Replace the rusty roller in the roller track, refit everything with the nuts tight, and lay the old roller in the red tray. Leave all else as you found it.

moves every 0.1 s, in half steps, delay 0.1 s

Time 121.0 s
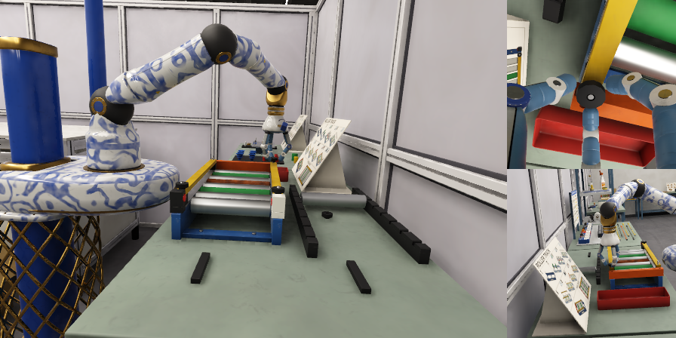C511 R521539522500600500407500537035t500474646i521513646m477512646e476457457

R500498500502616501500t500498500i502501501
R500500500499614502500m499501501
R500498500499616502500e487478521
R500498500500618500500
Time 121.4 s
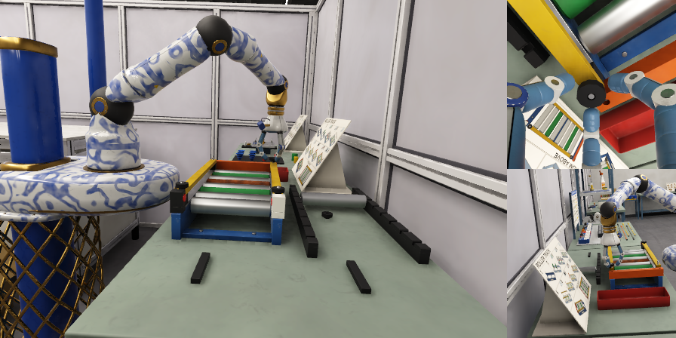C511 R521539522500600500470500595039t500472646i524514646m476514646e473451462

R500500500500618500500
R499500502502614501500
R500498500502616501500e485484520
R501498498499616502500
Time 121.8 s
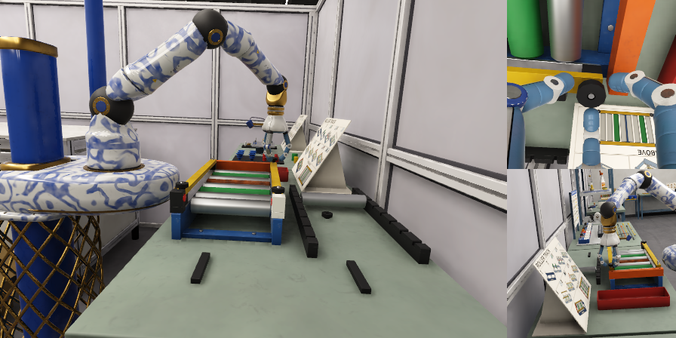C511 R521539522500600500556500583040t500472646i524514647m475514647e469446467

R500500500499616502500
R499498502500616500500
R498498499500616500500
R500498500500606500500e488488519
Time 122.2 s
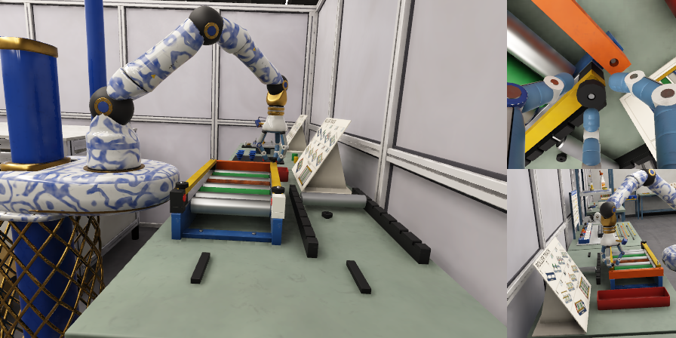C511 R521539522500600500600500508040t500472646i524514647m475514647e466443473

R500500500500564500500
R501500498500522500500
hold
hold
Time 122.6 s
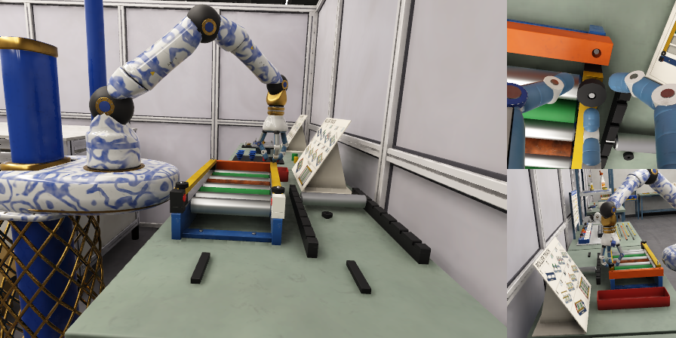C511 R521539522500600500591500458040t500472646i524514647m475514647e464441476

R498500499500498500500t500502500i498498500m503498500
Rt500504500i496497500m505497500
R500498500500496500500t500504500i496497500
Rt500504500i496498500m505497500
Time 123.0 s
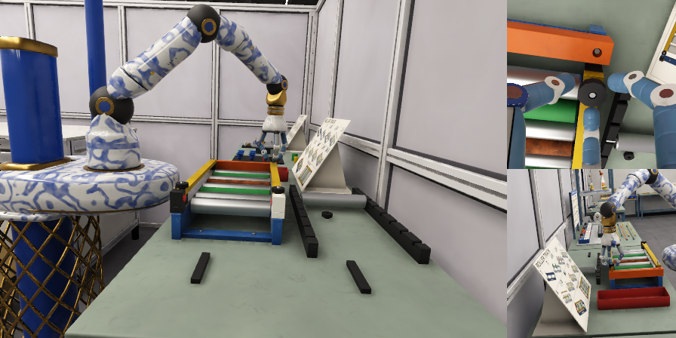C511 R521539522500600500591500458036t500474646i523513647m477513647e464441475

R500500500500498500500i499500500m501499500
R498500499500490500500t500503499i495497498m505497498
R498500499500450500500t500506498i490495496m509495496
R500500500500406500500t500510496i486492493m514492493
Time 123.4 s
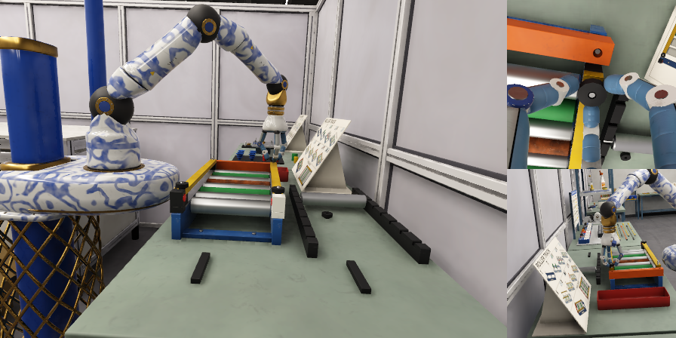C511 R521538522500600500593500463028t500478646i520512647m481510647e464441475

R500500500501388498500
R499500502501384498500i488492494m513495494
R499498502500382500500t500507497e518520471
R500498500500384500500i489491494m514496494
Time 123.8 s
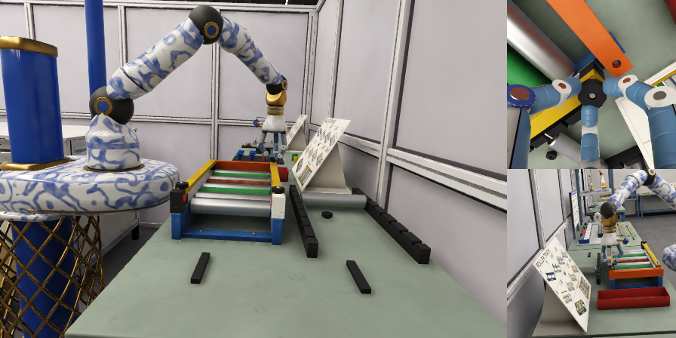C511 R521539522501600500592499539024t500480645i517512646m482508646e467443471

R500498500500384500500
R497498501500384500500i490491494m514497494
R497500501500384500500e517524474
R497500501501384498500
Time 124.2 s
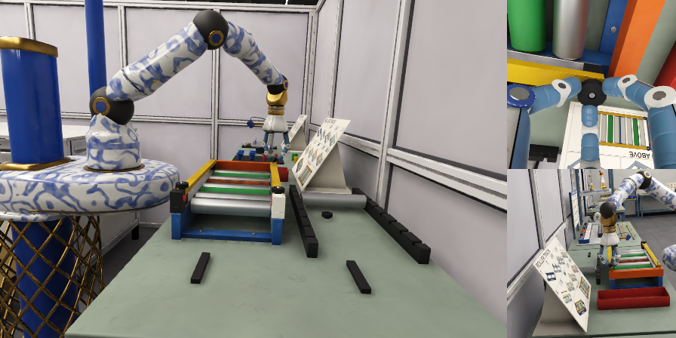C511 R521539522500600500527500596024t500480645i517511646m482508646e471448465

R497498501501384498500
R498498499498384499500e517528479
R498500499498384499500
R498500499500382500500
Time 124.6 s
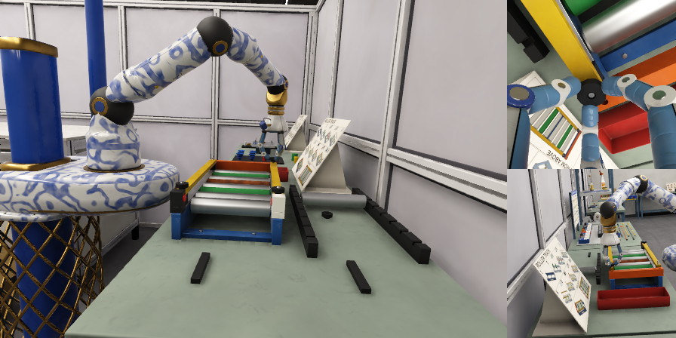C511 R521539522500600500443500582024t500480645i517510646m483508646e474453460

R498498499500384500500
R498498499501386498500e514528482
R498498499501386498500
R498498499498392499500i488495494m512495494
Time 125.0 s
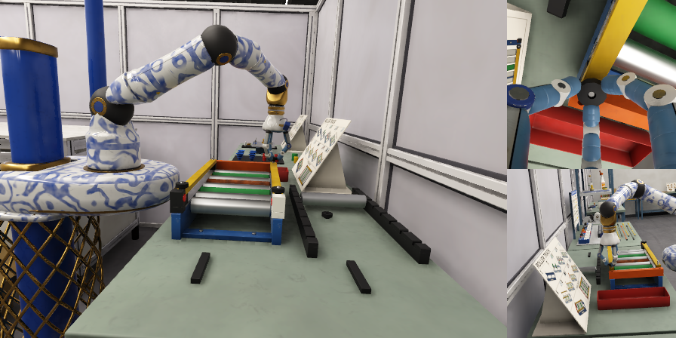C511 R521538523500600500400500507024t500479645i518509646m484509646e477459456

R500498500498432499500
hold
hold
R498500499500500500500
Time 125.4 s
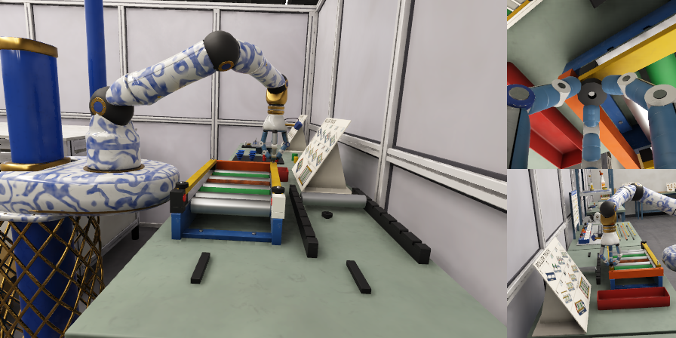C511 R521538523500600500410500456024t500480645i518509646m484509645e478462455

hold
R500498500
R500490500
R498482499i487495495m511495495
